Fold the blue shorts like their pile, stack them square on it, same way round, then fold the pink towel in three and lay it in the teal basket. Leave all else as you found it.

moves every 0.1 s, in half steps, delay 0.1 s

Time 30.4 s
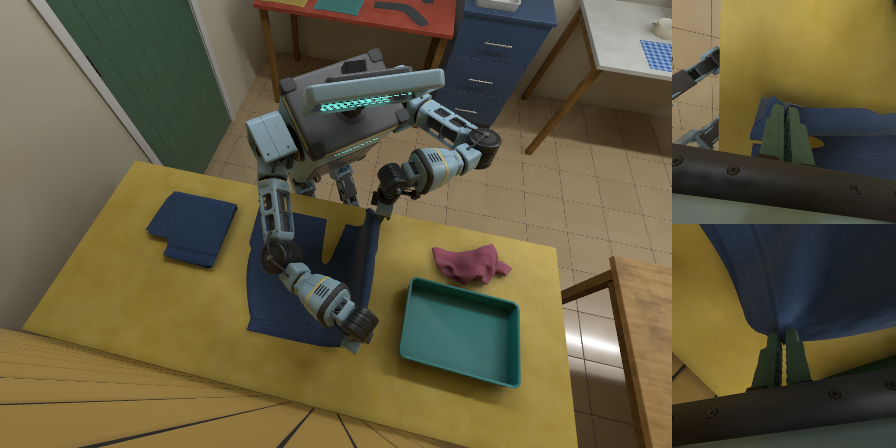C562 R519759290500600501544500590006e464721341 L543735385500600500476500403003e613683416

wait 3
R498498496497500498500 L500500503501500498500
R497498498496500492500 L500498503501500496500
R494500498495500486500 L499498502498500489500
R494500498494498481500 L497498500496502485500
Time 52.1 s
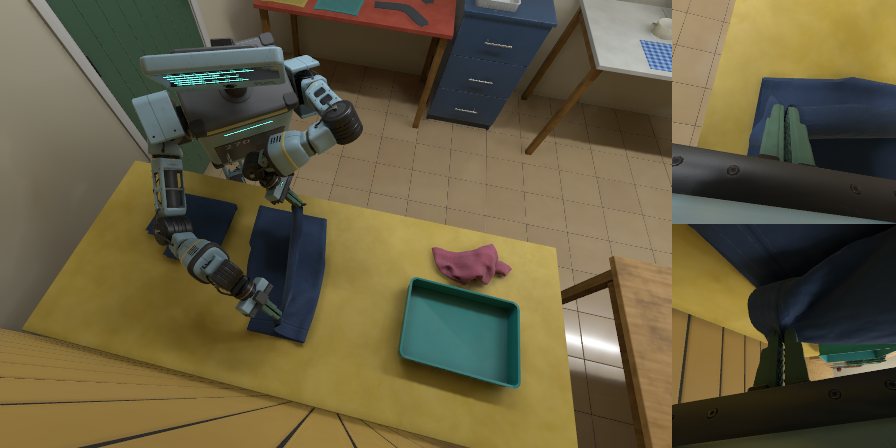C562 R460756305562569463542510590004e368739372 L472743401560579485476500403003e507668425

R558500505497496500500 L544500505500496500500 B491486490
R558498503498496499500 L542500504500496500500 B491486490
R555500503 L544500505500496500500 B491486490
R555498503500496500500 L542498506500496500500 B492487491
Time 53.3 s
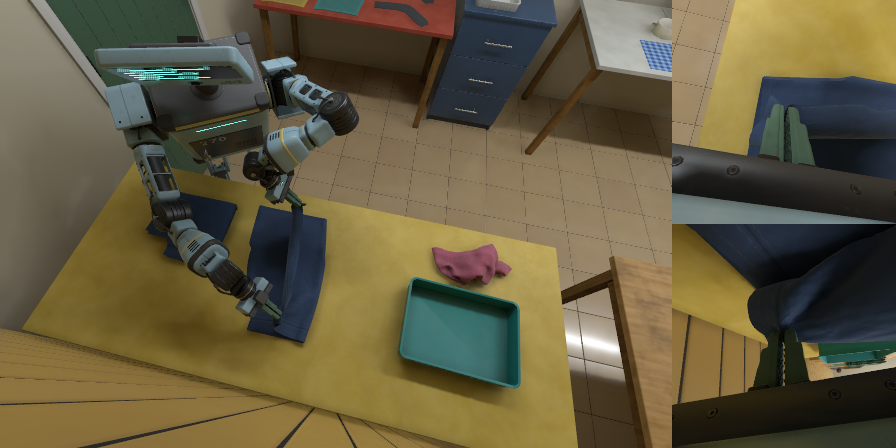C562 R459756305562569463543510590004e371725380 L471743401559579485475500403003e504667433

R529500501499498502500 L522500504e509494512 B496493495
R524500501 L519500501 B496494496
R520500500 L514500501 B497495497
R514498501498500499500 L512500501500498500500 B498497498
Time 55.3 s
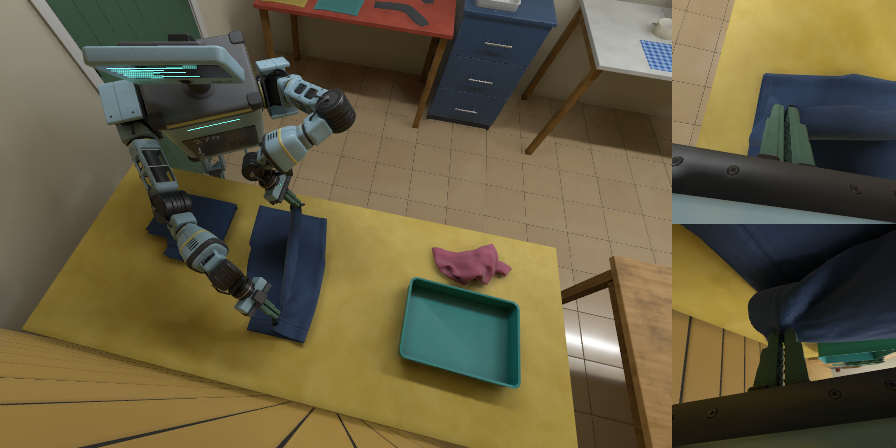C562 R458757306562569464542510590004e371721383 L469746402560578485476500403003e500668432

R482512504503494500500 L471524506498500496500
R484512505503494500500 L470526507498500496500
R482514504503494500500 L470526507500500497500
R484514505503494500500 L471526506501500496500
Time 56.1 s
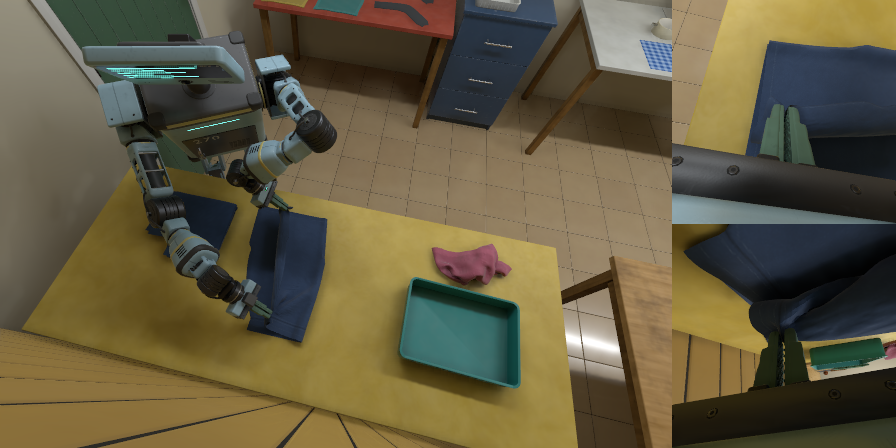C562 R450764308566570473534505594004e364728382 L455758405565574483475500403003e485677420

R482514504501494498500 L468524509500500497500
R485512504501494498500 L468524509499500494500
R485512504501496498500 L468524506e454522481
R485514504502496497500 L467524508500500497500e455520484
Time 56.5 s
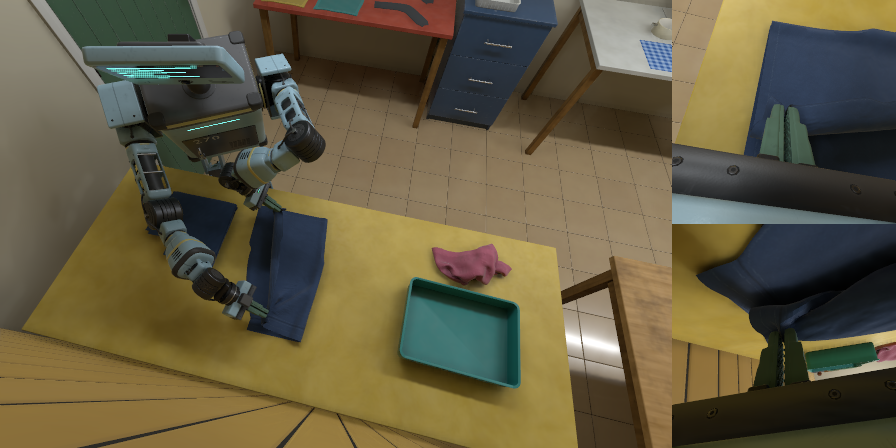C562 R447766309567570476530503595004e361731382 L449762406567572483476500403003e476682415

R485516504502496497500 L468524509500500497500
R486510502501496498500 L468522509498500496500
R486514505501494498500 L468522509
R489510502 L472518507500500497500
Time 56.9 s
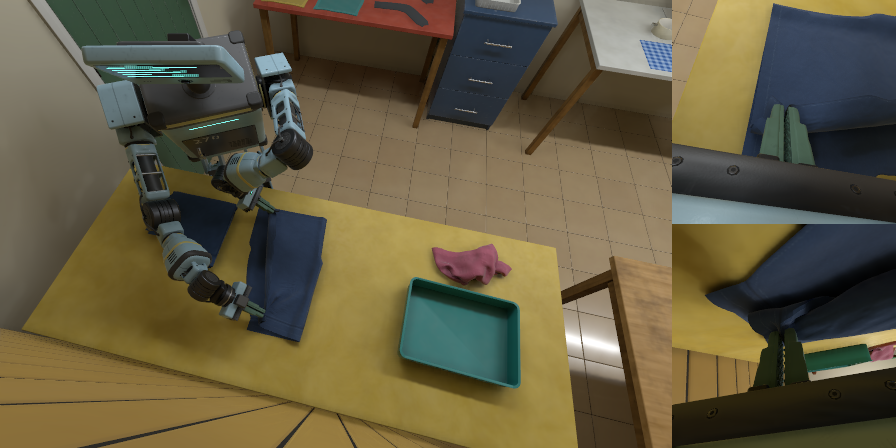C562 R444769310569569479527501596004e358733382 L442768408569570482475499403003e467687412

R489508502501498498500 L477516508
R492506501501498498500 L482512507501500498500
R493506500 L486508505
R496504499500498500500 L491506506501498498500
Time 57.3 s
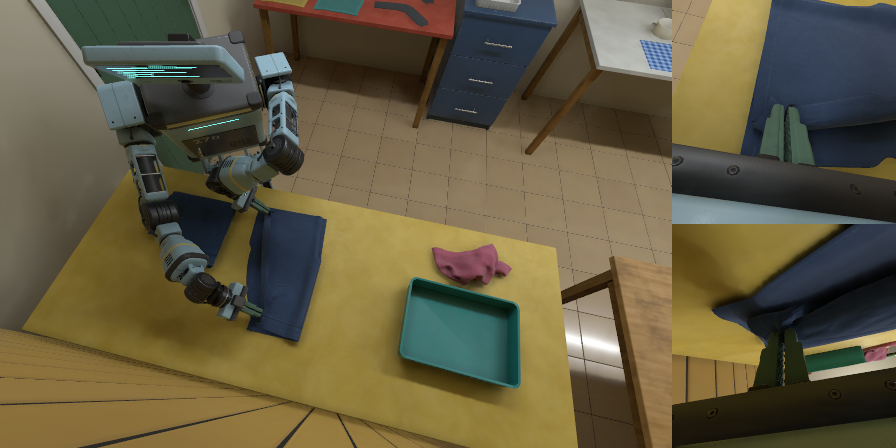C562 R442771310571568482525500597004e357734383 L437771409570569482475500403003e462691411

L495504504
hold
hold
hold
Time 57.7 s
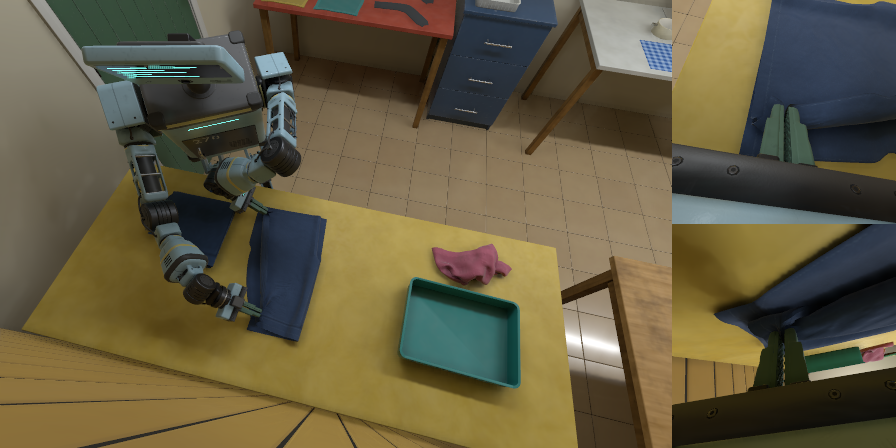C562 R441772310571568483524500597004e357734382 L436771409571568482476500403003e461691411

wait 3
R501500498500500500510 L500500503500500500511
hold
hold
L500500500
R499500502 L497500500
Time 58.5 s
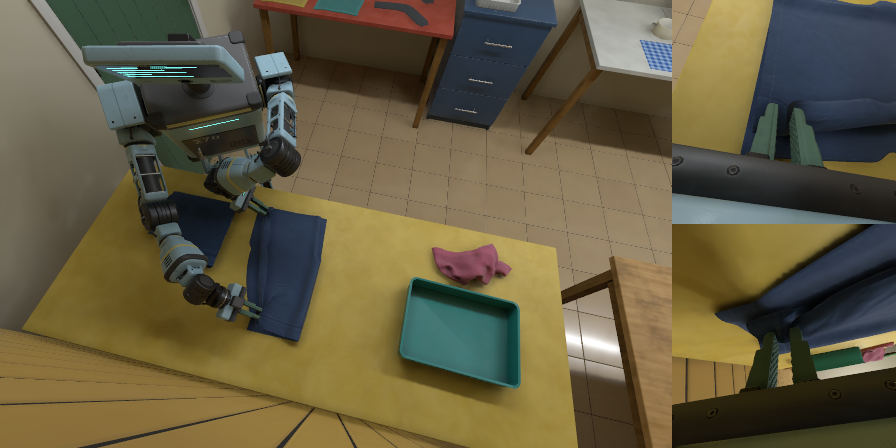C562 R441772310571568483524500597014e357734382 L436771410571568482476500403014e461691411

R496498502 L494498501
R489498502 L489498504502500501500
R482496504 L482496507
R476494505500502500500 L478496506
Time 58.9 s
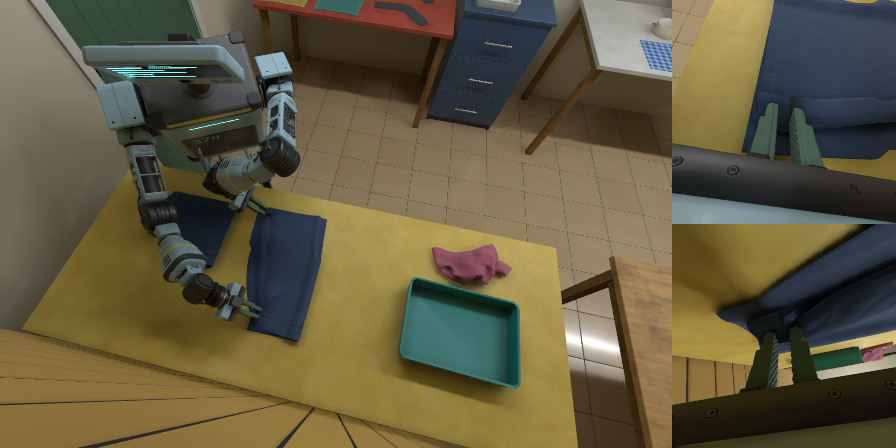C562 R439771311571568483524500597014e354736383 L434771411571569483476500403014e459692411

R474494505 L476496505500502503500
R475496507 L475496507502502504500
R477496508 L477496508502500507500
R476496505 L476496505502500511500
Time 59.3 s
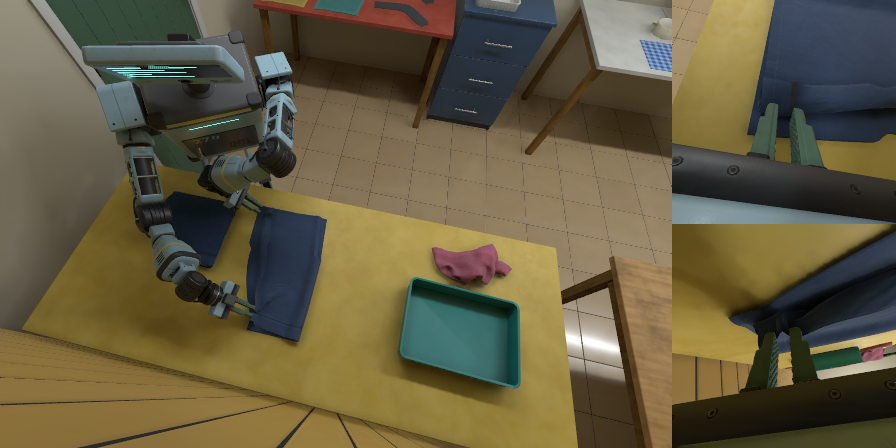C562 R434770312571568482525500597014e348740383 L429770412569570483475501403014e457692411

R475498507 L476498505503500512500
R476498505 L478498506503500512500
R479498505 L481498506503500510500
R483498503 L486498502501500508500
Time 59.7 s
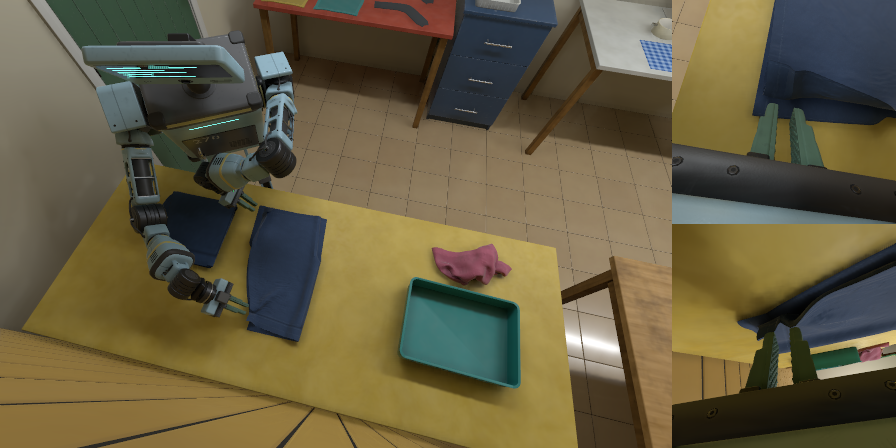C562 R429770313571568482525500597014e342742384 L424770413562577484475500403014e458692411

R490500503 L492500501501500506500
R496500502 L496500502
hold
hold
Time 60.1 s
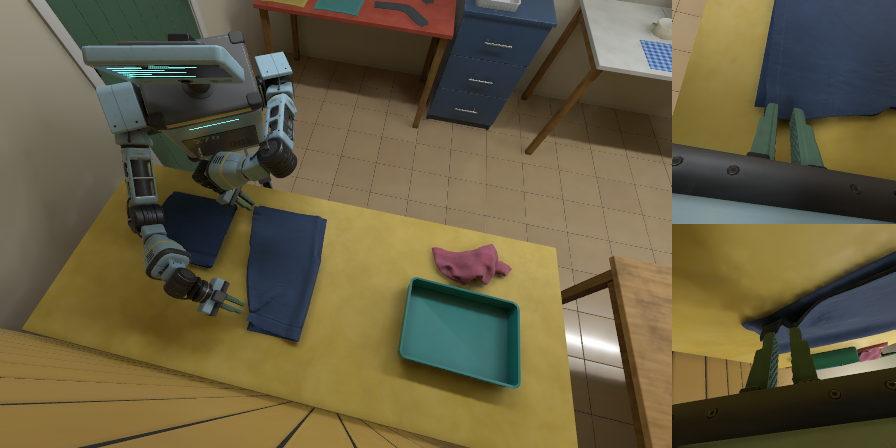C562 R427769314571568482525500597014e341743384 L422769413560579485475500403014e458692411

hold
R498500499 L498500499502500501500
R496498499 L498498499500500503500
R492496501500500503500 L497494500501500506500
R490494503501500506500 L494490501501500506500
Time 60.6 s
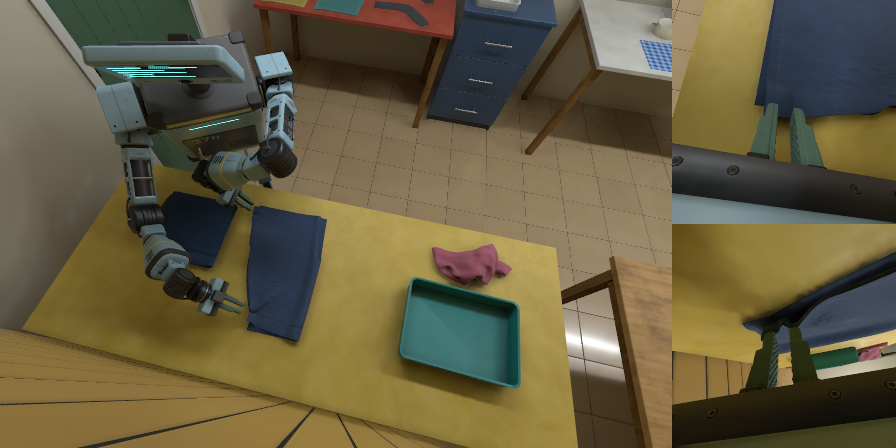C562 R426769314571569482525500597014e340743384 L422769413559580485475500403014e459692411

R486490502501500506500 L494486501502498507500
R482486504501500506500 L494484501503498510500
R481484506501500508500 L496480499503500512500
R480482507503500510540 L496478499504500515540
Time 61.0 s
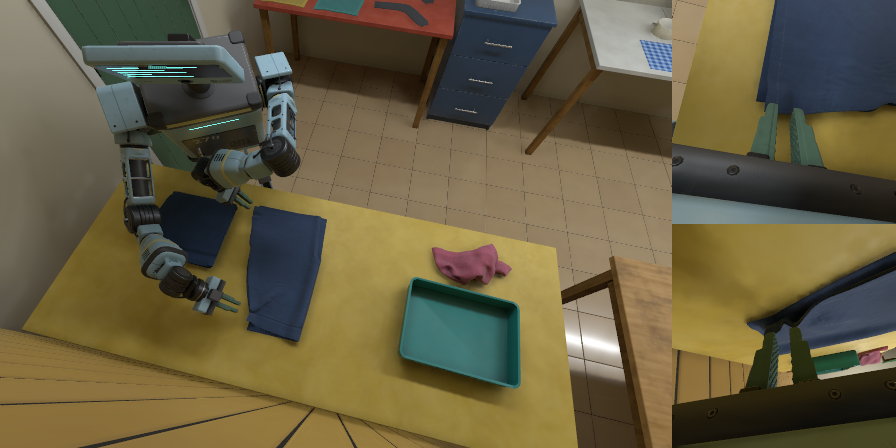C562 R423767315567572482525500597014e338741383 L421766414553584487476500403014e463690412

R481480509503498512540 L496478499503498517540e532482507
R484478511502494514540 L497476500501494516540
R487478515500490517540 L500476497502490514540
R487480518500486520532 L505478494501486513528
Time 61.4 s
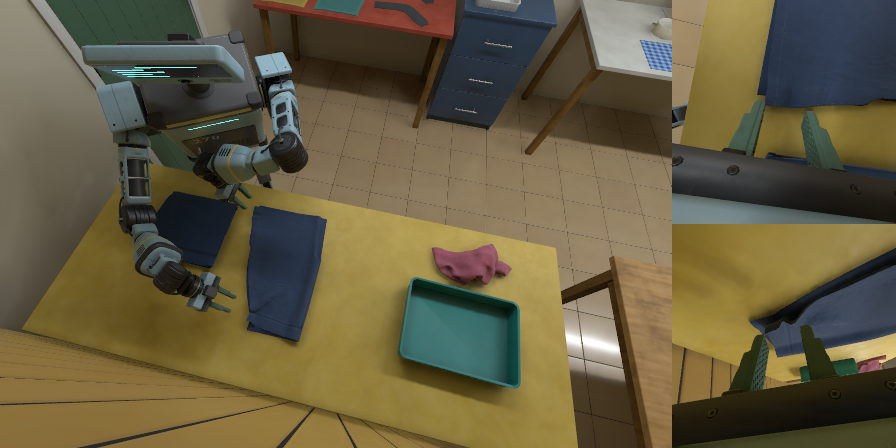C562 R419762317560579485522501598050e336738381 L420761414543590490479499402054e470687413

R487478521500484520500 L509476487499484514500
R488478523500484520500 L515476483499484514500
R488478526499484519500 L519476477501484513500
R489476529499484519500 L523476475501484513500
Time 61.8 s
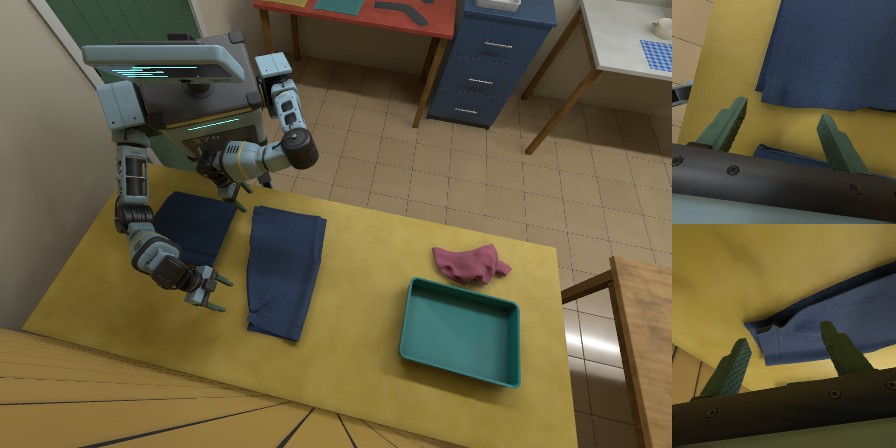C562 R416757323547588492508505600075e337733378 L423755410533594495492497400075e480685416

R489478532500484520500 L527478470499484514500
R491476533500484520500 L531478465498484513500
R491476536500484520500 L536478462499484512500
R492476538500486520500 L541478458501484513500
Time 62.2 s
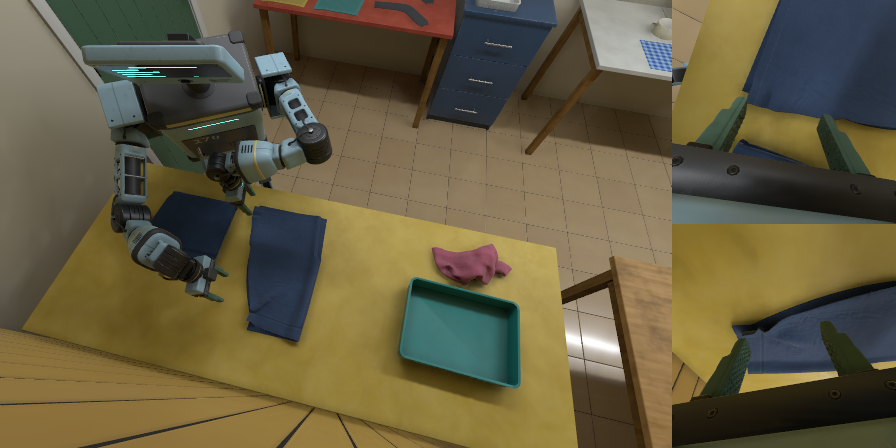C562 R413751330534594496495506600075e338728376 L430749402524597498505497400075e491684421

R492476541500486520500e503478490 L544478453499484514500
R494474542499484519500e498470486 L547478450499484514500e546494529
R492474544499484519500e497466488 L551478448498484513500
R491474546500484520500e496462489 L556478444498484513500
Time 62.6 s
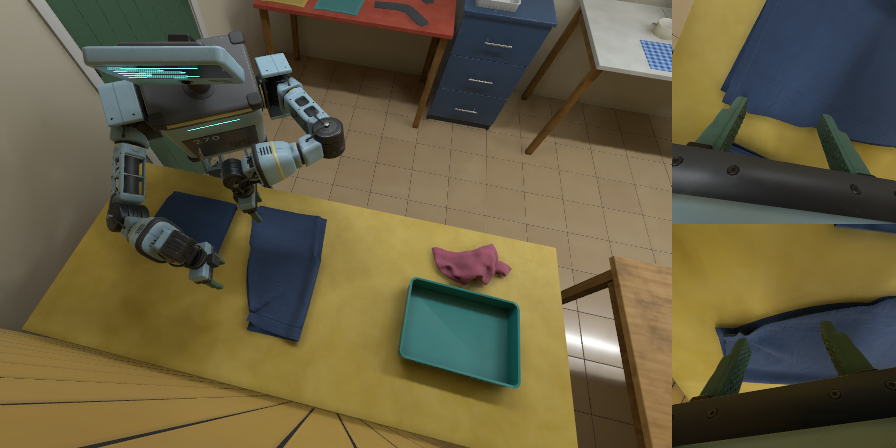C562 R412747338522598498484505599075e338722374 L439745393515599500516498401075e501684427

R493476547501486518500e498460489 L556480444499486512500
R494478545500486517500e500462490 L555482446500486510500
R495478541499488514500e502462491 L550484450500488510500
R496482536501490513500e502464491 L544488458498490509500
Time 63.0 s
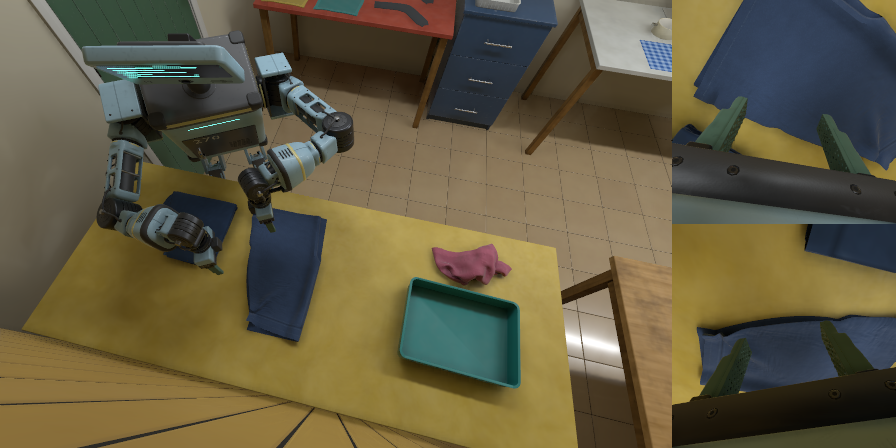C562 R410742348508600499473503596075e337714371 L451741381505600501527499404075e506684431

R497486528502492511500e502470494 L535490466498492506500
R497488520501494508500e502478497 L527492473499494504500
R499490514499496504500e500480497 L518494479499496504500
R500496510500498503500e497486498 L511498488
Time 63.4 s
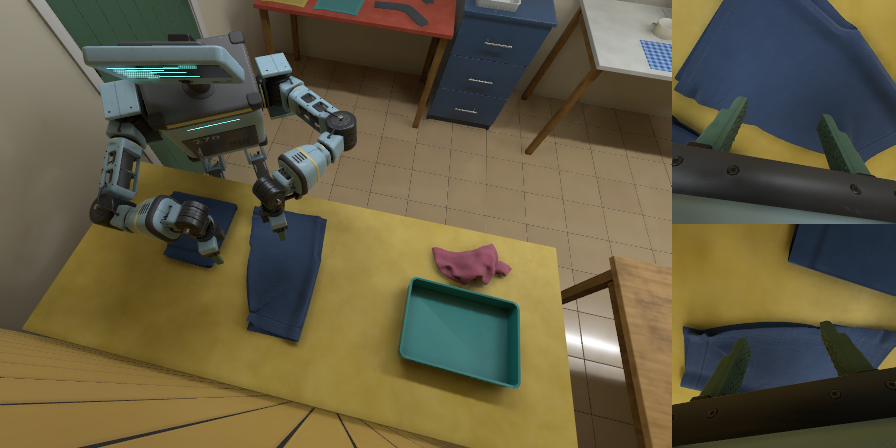C562 R409738354501600499468501595075e338708370 L458738373500600500532500405075e507685432

R499498504e498492499 L505500496500498500500
L501498498
hold
hold
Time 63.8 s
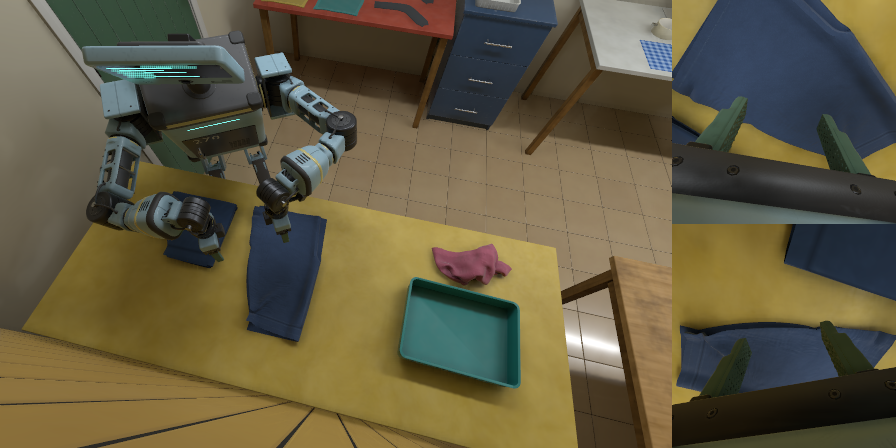C562 R409738355500600500467500595075e337707370 L459738372500600500533500406075e507685432

hold
B500502499
B500505496
B500508493
B500511490
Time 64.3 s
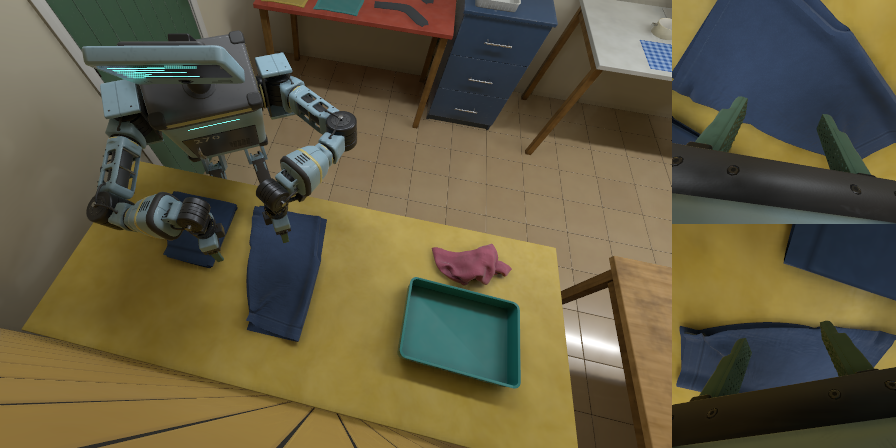C562 R409738355500600500468500595075e338707371 L459738372500600500532500405075e509685432

B501514488
B501518485
B500521483
B500523480
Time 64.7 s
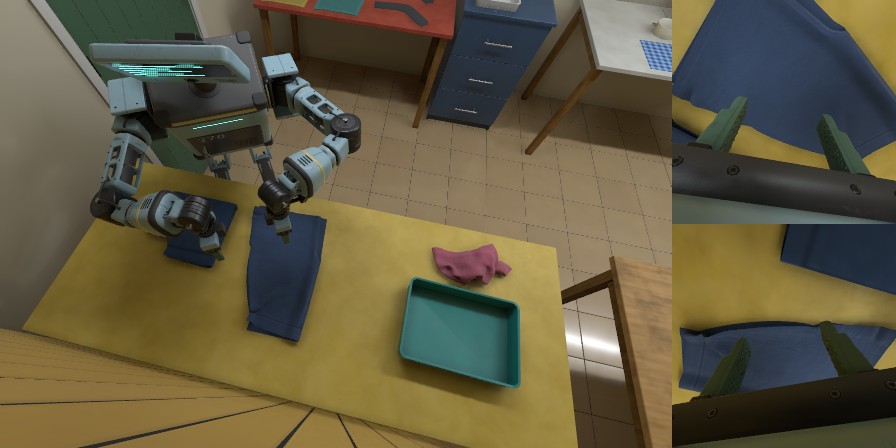C562 R411738357500600500473500596075e340707376 L461738371500600500528500404075e513685429

L502500501 B501525478
B501528476
B501530474
B501532473
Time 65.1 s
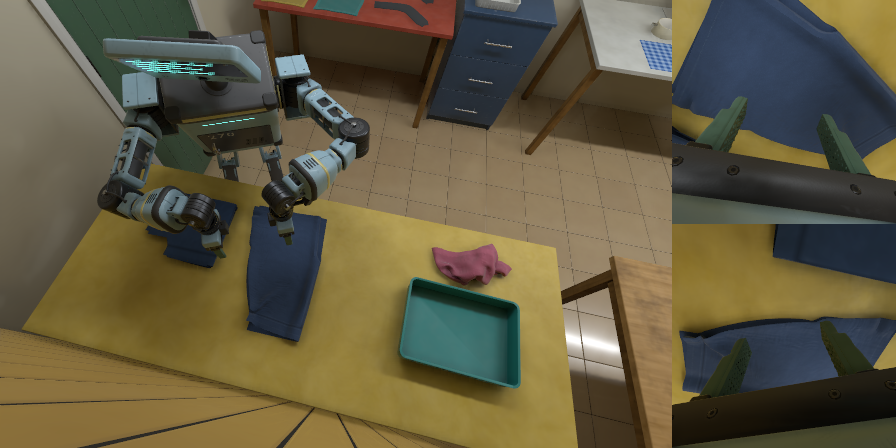C562 R412738359500600500479500598075e344707383 L464738370500600500522500402075e520685423

B502534471
B502535470
B501536469
B501537468
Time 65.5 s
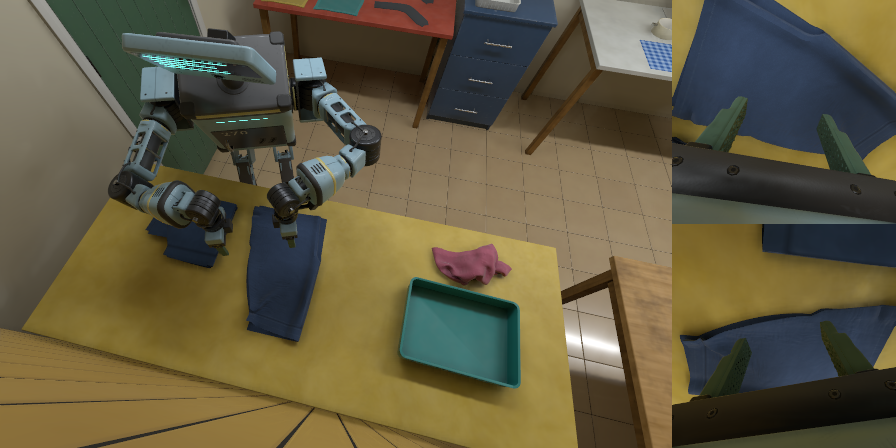C562 R416738361500600500489500599075e349707392 L468738367500600500512501401075e528685415

B502538467
B502538467
B502538467
B501538468
